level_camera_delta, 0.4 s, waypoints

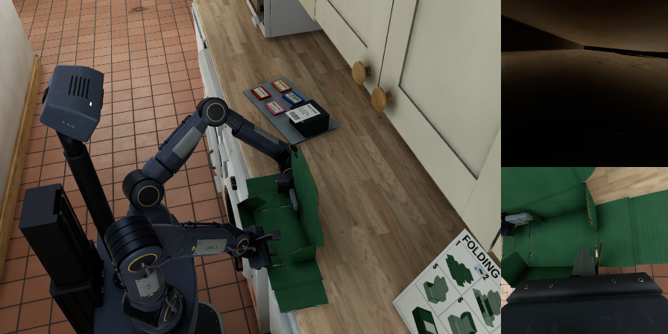R 16 1105 784, 47 79 38, 22 31 -92, 0. L 105 1109 965, 11 7 -99, 99 0 11, 10. Base. Camera 1164, -3 69 72, 100 5 0

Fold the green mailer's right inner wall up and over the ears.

R528473477500500500500 L500500500500500500490 B500500500
